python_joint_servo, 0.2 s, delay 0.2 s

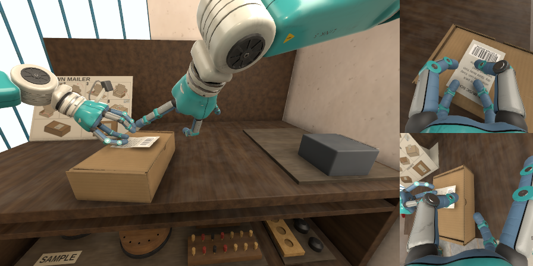R joints 92 36 -87 114 -142 67 88, 501 7 161, 69 31 -66, -59 -29 -75, 40, tips 0 -26 123, 96 0 109, 0 27 123, -96 0 109. L joints 53 49 -44 79 -76 56 -96, 583 174 100, 23 -74 -63, -54 -64 54, 40, tips 0 27 123, 26 0 123, 0 -27 123, -27 0 123. Torso joints 378. Base. Head -5 21. Camera 169 -8 249, 93 -7 -35, -8 -100 0
right.servo_j([1.610, 0.620, -1.516, 1.985, -2.479, 1.175, 1.535])
right.gripper.move(0.040)
right.move_thumb(0.000, -0.026, 0.123)
right.move_index(0.096, 0.000, 0.109)
right.move_middle(0.000, 0.027, 0.123)
right.move_ring(-0.096, 0.000, 0.109)
left.servo_j([0.932, 0.851, -0.776, 1.375, -1.319, 0.981, -1.676])
left.gripper.move(0.040)
left.move_thumb(0.000, 0.027, 0.123)
left.move_index(0.026, 0.000, 0.123)
left.move_middle(0.000, -0.027, 0.123)
left.move_ring(-0.027, 0.000, 0.123)
torso.move(0.378)
base.move(0.000, 0.000, 0.000)
head.move(-0.080, 0.358)

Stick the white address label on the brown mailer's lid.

right.servo_j([1.666, 0.908, -1.538, 2.052, -2.150, 0.866, 1.122])
right.move_index(0.096, 0.000, 0.108)
right.move_middle(0.000, 0.027, 0.124)
right.move_ring(-0.095, 0.000, 0.108)
left.servo_j([0.924, 0.843, -0.782, 1.358, -1.319, 0.985, -1.689])
left.gripper.move(0.061)
left.move_middle(0.000, -0.047, 0.126)
left.move_ring(-0.042, 0.000, 0.126)
